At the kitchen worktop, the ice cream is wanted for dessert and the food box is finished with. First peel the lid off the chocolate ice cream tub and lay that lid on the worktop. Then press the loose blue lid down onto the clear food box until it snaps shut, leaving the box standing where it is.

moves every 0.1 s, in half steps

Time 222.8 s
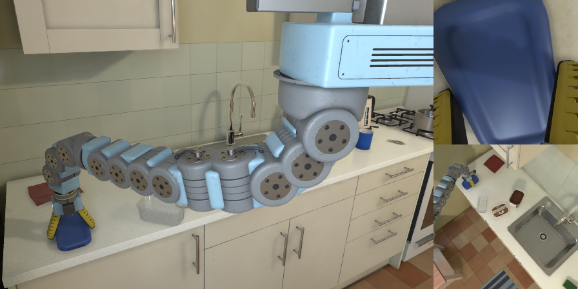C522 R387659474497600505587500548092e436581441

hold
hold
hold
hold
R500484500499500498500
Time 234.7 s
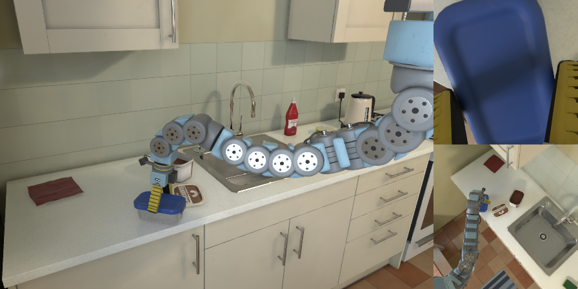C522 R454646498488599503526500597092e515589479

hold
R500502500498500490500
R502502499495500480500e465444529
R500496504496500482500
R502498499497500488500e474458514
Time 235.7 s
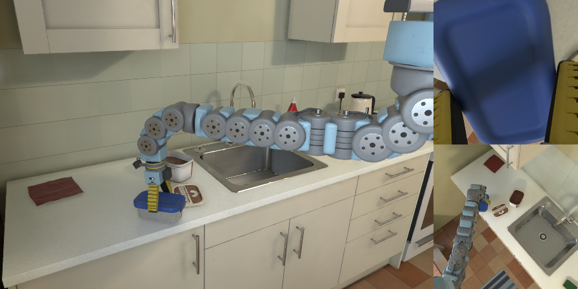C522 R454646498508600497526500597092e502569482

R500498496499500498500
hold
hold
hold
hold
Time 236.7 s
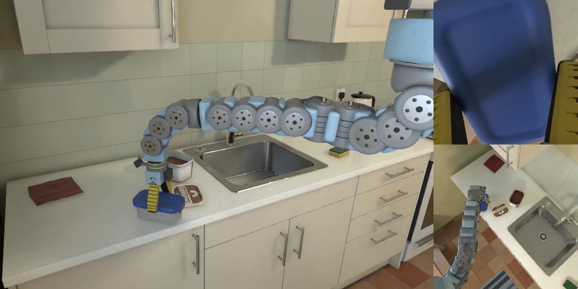C522 R454647498501600500526500597092e505563486

R502502499502500510500e523488511
R497496499503500516500
R499500498503500521500
R501500502503500516500e526478503
hold
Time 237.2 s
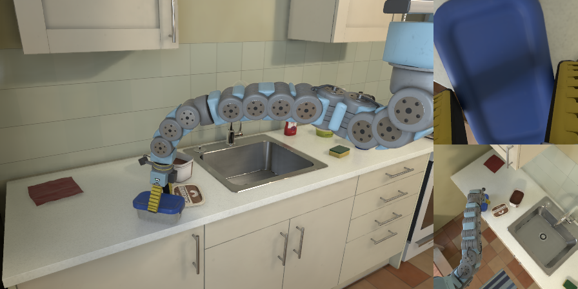C522 R454646498489599503526500597092e512557488

hold
hold
R496498497498500490500
R498498496495500480500
R500500500494500483500
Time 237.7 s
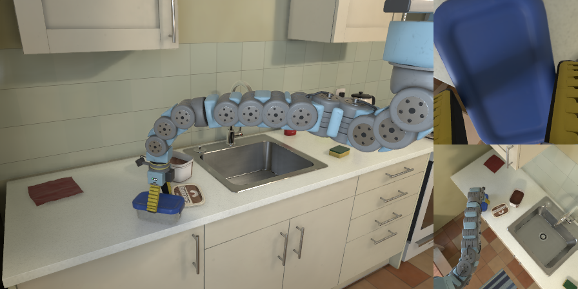C522 R454646497497600500526501597092e509560488

R504502503497500488500
R503502501498500492500
R499500498498500492500e482516486
R495502503498500492500e471518480
R497502499498500492500e474516472
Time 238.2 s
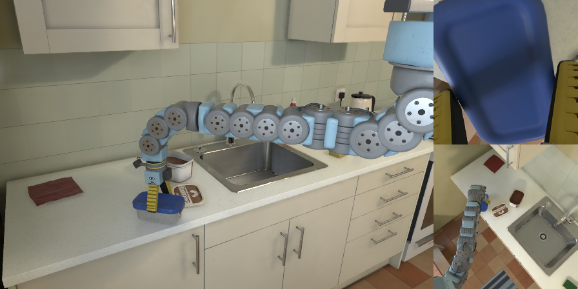C522 R454647498505600497526501597092e505567485

R504500498500500491500e479510468
R506498499e485506478
Re494504487
hold
hold
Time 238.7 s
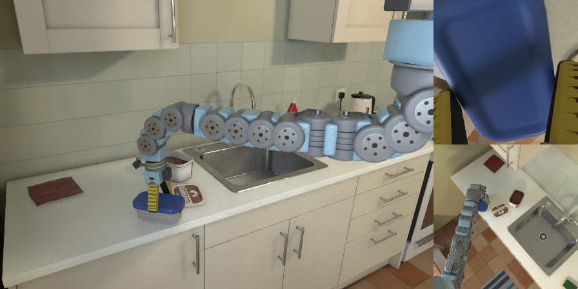C522 R455646498508600497526500597092e502569481

hold
hold
R495500503500500504500e504494518
R492500502501500506500e513490527
R501500502503500505500e520490528
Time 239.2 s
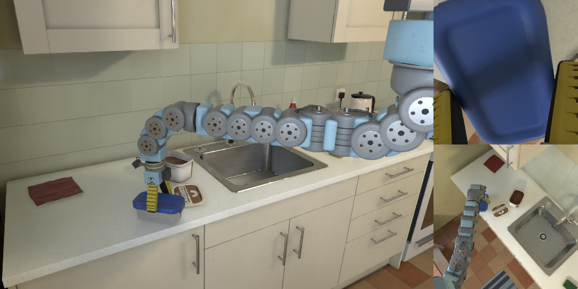C522 R454647498506600498526500597092e503568483

R505500497502500508500e530490526
R500494504501500511500e528488522
R499498503500500509500
R500502500502500508500
R499500503504502514500
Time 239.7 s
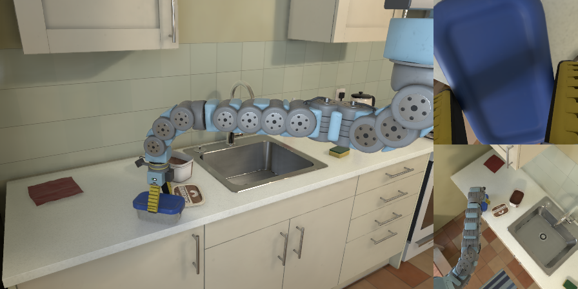C522 R454646498497600501526500597092e509565488

R499500503505502520500e544492515
R501500502503500516500e542508514
hold
hold
R498500501
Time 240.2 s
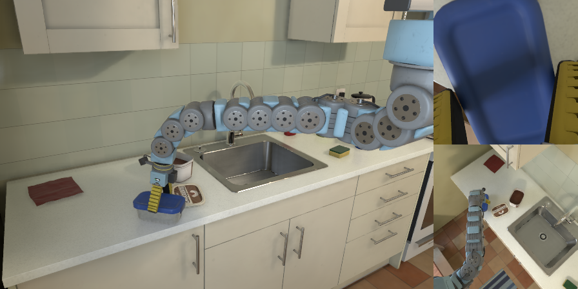C522 R454646498489599503526500596092e516564490

hold
R496492497498500496500e495510498
R496486500497500488500
R496482502494500483460
R496476502496500486460
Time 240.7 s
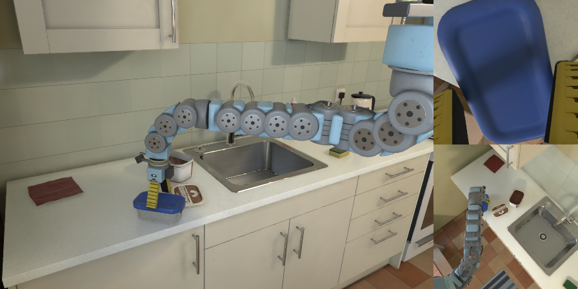C522 R453643498497600500526501596083e511566489

R502478499498500492460
R502482499500500496490
R500490500500500500460
R500498500500500500464
R500504500
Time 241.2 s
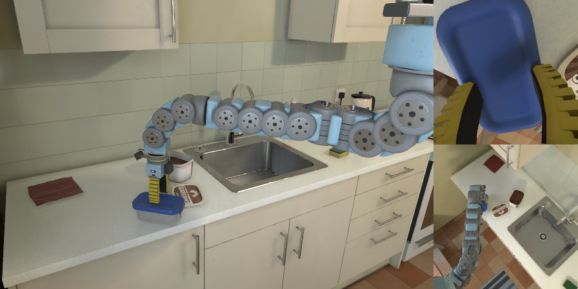C522 R453640498499600499526501596048e509564488

R499506498
R501510502
hold
R499502498
hold
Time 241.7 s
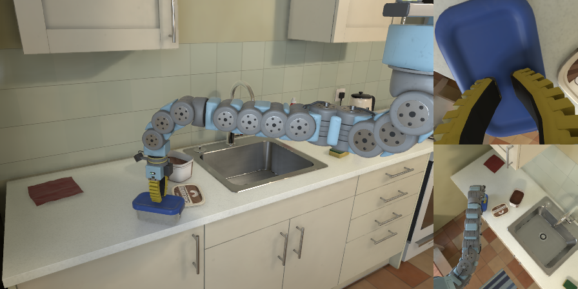C522 R453641498499600499526501596016e509565488

hold
hold
R500504500
R500508500
R500510500
R500510500
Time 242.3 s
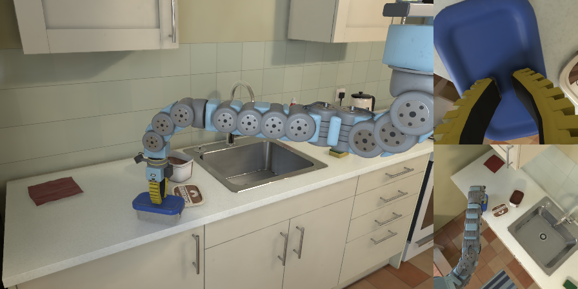C522 R453643498499600499526501596016e509566488

R500510500
R501514502
R503518501
R504522500
R505526497
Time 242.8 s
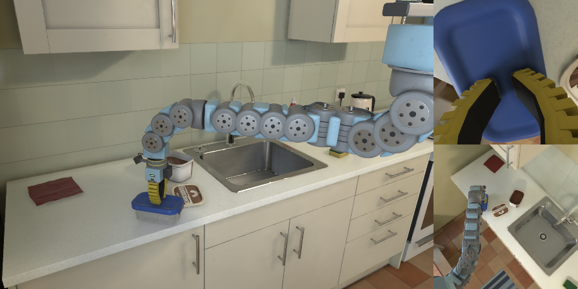C522 R453644499498600500526501596016e509567488

R507530497
R507534497
R510538498
R512542497
R508504498
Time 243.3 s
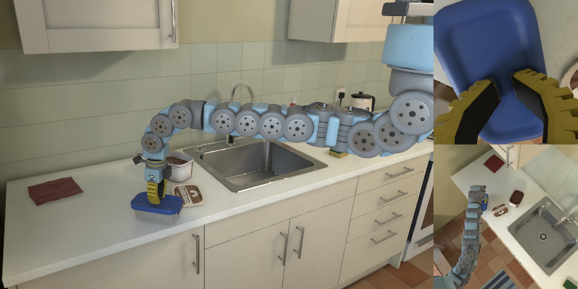C522 R452644499498600500526501596016e508567488

R510504498
hold
hold
hold
hold
R507492497
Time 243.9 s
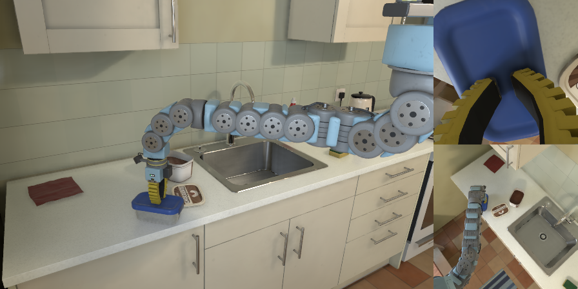C522 R453644499499600500526501596016e509566488

R509474496500500500540
R510454498500500500540
R515442495500500500540
R523436494500500500540
R528436494499500498537
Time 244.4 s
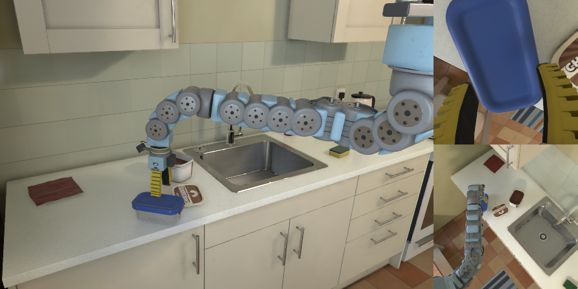C522 R457631497498600500526500596075e514559490

R524446495
R516462497
R510482498
R504494498
hold
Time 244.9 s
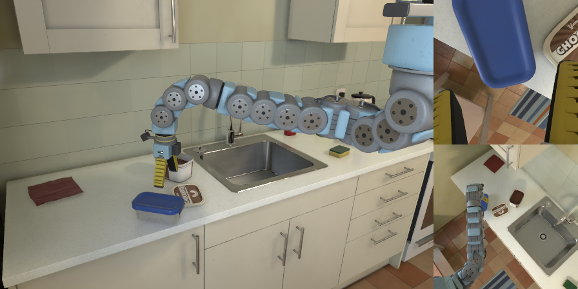C522 R461622496499600500526500596092e518555491

hold
hold
Re500484500
hold
hold
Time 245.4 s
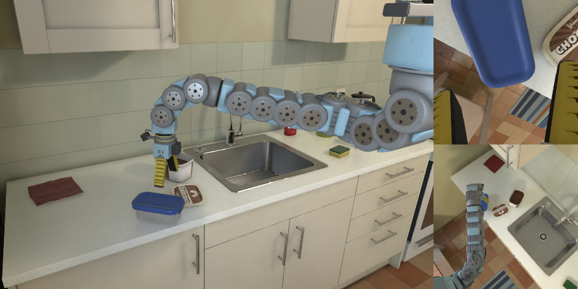C522 R461622497499600500526500596092e518553491

hold
hold
hold
hold
hold
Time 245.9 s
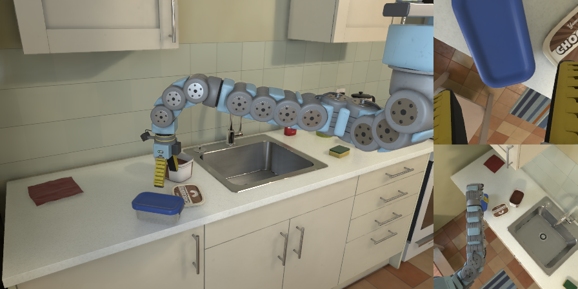C522 R461622496499600500526500596092e518553491

hold
hold
hold
hold
hold
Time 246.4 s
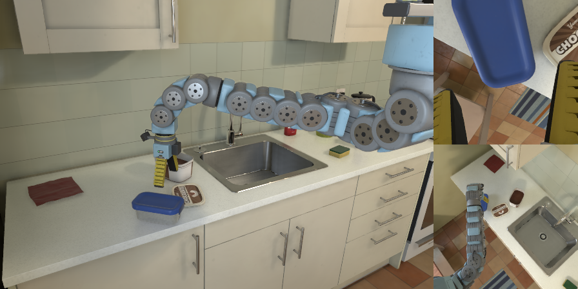C522 R461622496499600500526500596092e518553491

done
